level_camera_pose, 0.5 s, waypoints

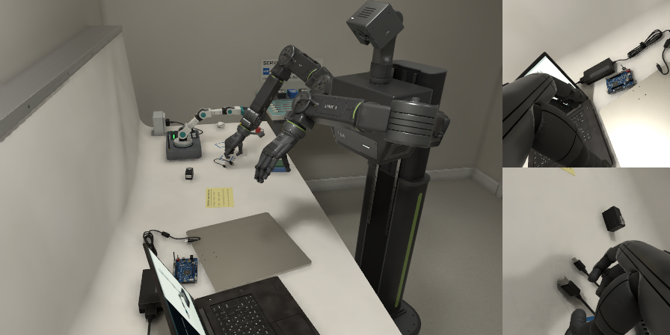R -76 746 1630, -12 98 15, -77 0 -64, 22, tips 13 16 90, 14 63 92, 5 37 62, -8 34 55, -18 33 50. L 64 499 992, 0 100 0, 87 0 50, 81, tips 13 10 103, 18 -89 104, 3 -90 105, -11 -90 102, -24 -88 86. Base. Camera 1525, 0 44 90, 100 -1 0
R481686658488598515423500436022t500500500i500500500m500500500r500500500l500500500 L516625498500600500587500550081t500500500i500500500m500500500r500500500l500500500 B500500500

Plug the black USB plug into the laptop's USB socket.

R481690657487598514425500434021i499500499
